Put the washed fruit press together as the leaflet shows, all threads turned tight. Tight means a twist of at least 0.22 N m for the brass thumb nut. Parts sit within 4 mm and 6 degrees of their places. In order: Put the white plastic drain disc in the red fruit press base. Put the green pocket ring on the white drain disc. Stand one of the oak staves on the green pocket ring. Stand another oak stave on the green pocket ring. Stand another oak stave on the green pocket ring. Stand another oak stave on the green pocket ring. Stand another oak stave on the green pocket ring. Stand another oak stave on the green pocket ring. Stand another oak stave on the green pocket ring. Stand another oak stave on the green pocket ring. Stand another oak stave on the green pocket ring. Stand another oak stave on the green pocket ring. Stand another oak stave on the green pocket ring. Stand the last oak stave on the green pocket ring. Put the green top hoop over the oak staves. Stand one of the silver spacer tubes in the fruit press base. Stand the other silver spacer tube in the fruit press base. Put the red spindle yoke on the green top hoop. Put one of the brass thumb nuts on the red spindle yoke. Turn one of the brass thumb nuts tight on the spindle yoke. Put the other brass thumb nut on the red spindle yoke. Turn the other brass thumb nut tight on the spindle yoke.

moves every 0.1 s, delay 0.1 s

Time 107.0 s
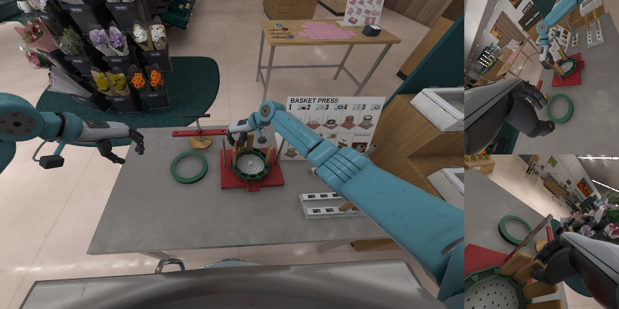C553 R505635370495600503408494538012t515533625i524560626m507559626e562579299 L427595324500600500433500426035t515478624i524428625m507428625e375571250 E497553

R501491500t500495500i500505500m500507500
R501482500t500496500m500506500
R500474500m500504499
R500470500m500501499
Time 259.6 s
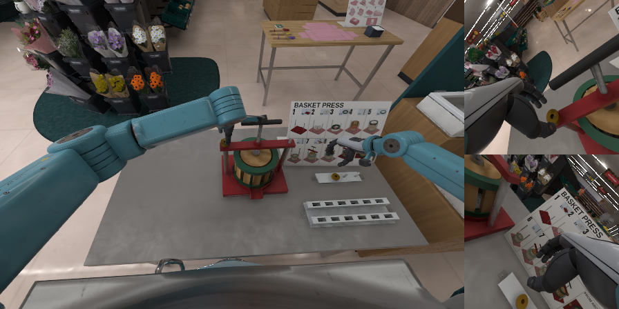C553 R608641349500600500469500595042t515518624i524575625m506575625e624569260 L494603351500600500527500404043t515482624i524425625m506424625e432564301 E497553

R530543495
R525541496
R517534498
R509525499
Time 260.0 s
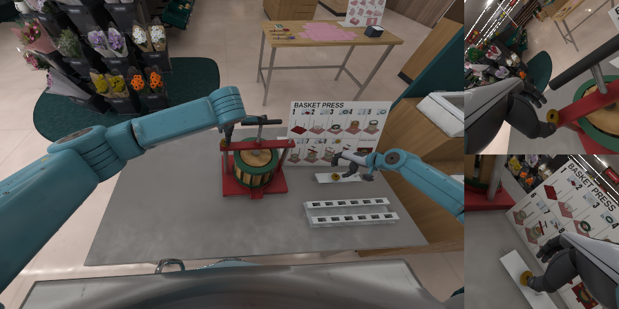C553 R616656348500600500469500595042t515518624i524575625m506575625e618577262 L494603351500600500527500404043t515482624i524425625m506424625e432564301 E497553

R503512500
hold
R500500500
hold
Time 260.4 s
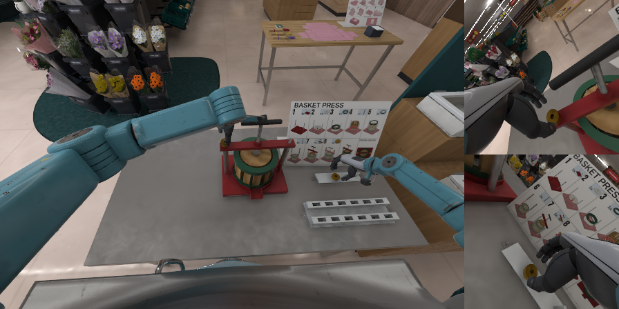C553 R617659348500600500469500595042t515518624i524575625m506575625e616579263 L494603351500600500527500404043t515482624i524425625m506424625e432564301 E497553

hold
R501508500 L500508500
R502515499500501500500t500504500i500498500m500497500 L500516501t500497500i500503500m500502500e499504498
R501517500t500507500i500496500m500495500 L500518501499500499500t500495500i500505500m500505500
R501514500i500496500m500495500 L500515501t500495500i500505500
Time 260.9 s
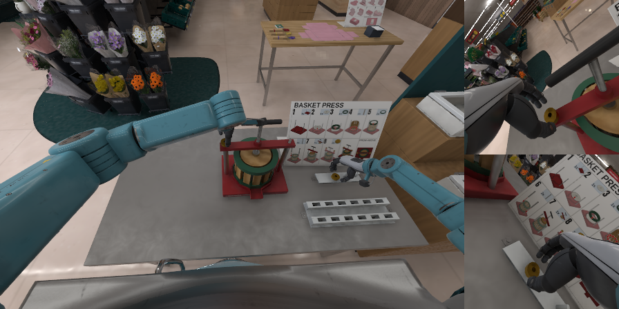C553 R618663347500600500470500595039t515520625i524574625m506574625e613582264 L494608351500600500527500404040t515481624i524426625m506425625e432566300 E497553

R500509500t500505500i500496500m500495500 L499509500500500500500t500496500i500505500m500505500
Rt500504500i500496500m500495500 Lt500496500i500504500m500505500
Rt500504500i500496500m500495500 L500500500t500501500i500501500m500501500
Rt500499500i500496500m500500499 Lt500497500i500501500
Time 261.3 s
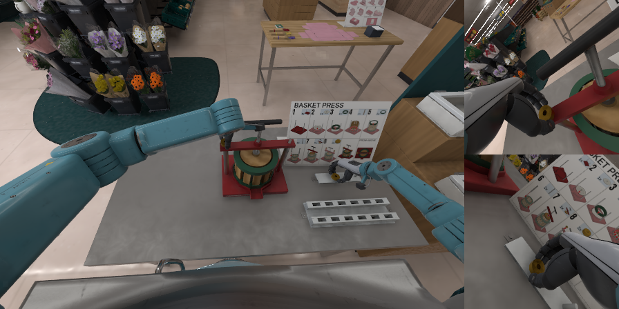C553 R618666347500600500470500595028t515526625i524569625m506569626e612583265 L494611351500600500527500404030t515477624i524432625m506432625e432567300 E497553

Rt500501499i499500500m500499499 Lt500493498i499503499m500501499
Rt500507499i499499500m500497499 Lt501487497i499505498m500504498
Rt501512497i499497499m500494499
R500499500 Lt501488498i500506499m500505499
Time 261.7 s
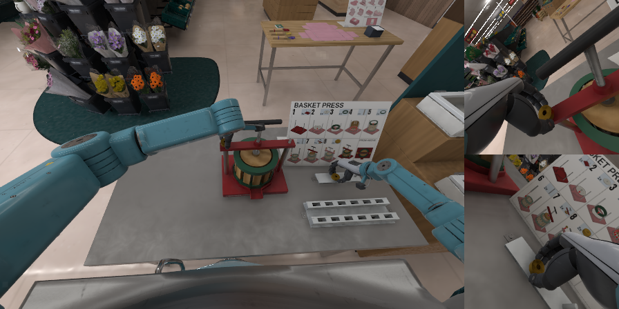C553 R618666347500600500470500595027t515526624i524569625m506568625e612583265 L494611351500600500527500404027t515475624i523433625m506432624e432567300 E497553

R500492500500499500500i500495499
R500483500500497500500m500494498
R497477501500493500500t500509498 Lt501488497i499505499
R493474502500488500500
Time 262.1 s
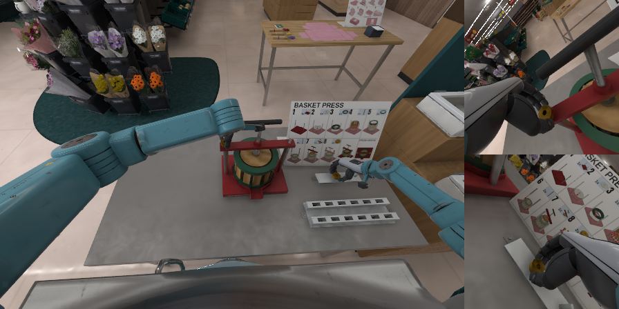C553 R618662347501600500467500594026t515527624i524569625m507568626e615580264 L494611351500600500527500404027t515475624i524434625m507433624e432567300 E497553

R487470504500484501500t500511498i499495499m499493498
R482466505500482501500t501513497i499494499
R477464506500481500500e508485507
R473464507500481500500e506485510
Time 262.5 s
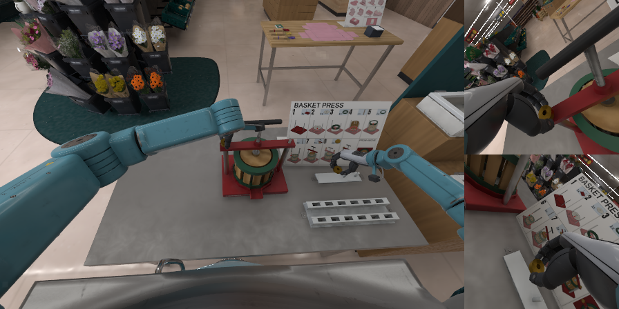C553 R612649349500600500446500584025t515527624i524568625m506567625e619575265 L494611351500600500527500404027t515475624i524434625m507433624e432567300 E497553

R471464507499480500500
R470464506499480501500
R469464504500481501500
R468465503500481500500
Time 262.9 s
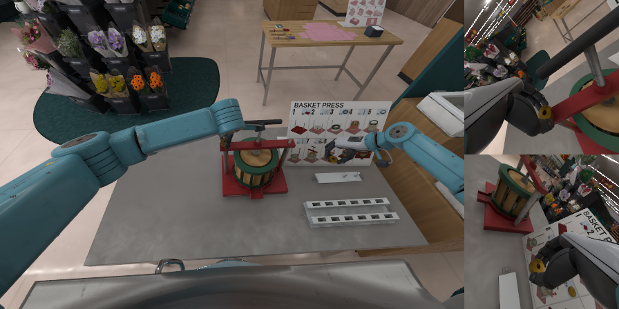C553 R599634351500600500424500565025t515527624i524568626m506567625e619570269 L494611351500600500527500404027t515475624i524434625m507433624e432567300 E497553

R467465502500481500500
R465467502500481500500
R464469501500481500500
R463472500499481501500
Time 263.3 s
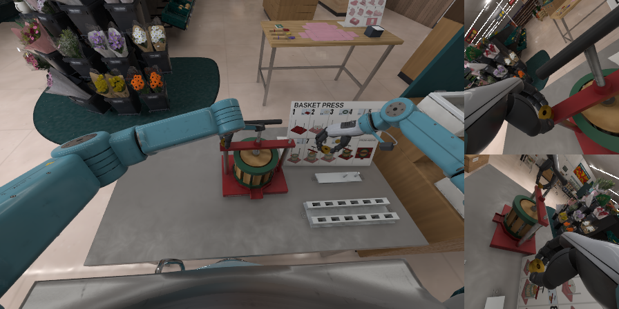C553 R585619352501600501409500541025t515527624i524568626m506567625e616568276 L494611351500600500527500404027t515475624i524434625m507433624e432567300 E497553

R463476501499481501500
R463480502500481500500
R463484503500481500500
R463487504500481500500
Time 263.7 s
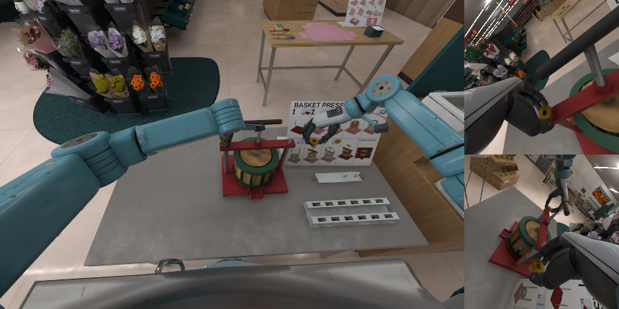C553 R569610353501600500401501515025t515527624i524568626m506567625e609567286 L494611351500600500527500404027t515475624i524434625m507433624e432567300 E497553

R466491504499481500500
R471494503500481501500
R479499502500481501500
R485502502500483500500
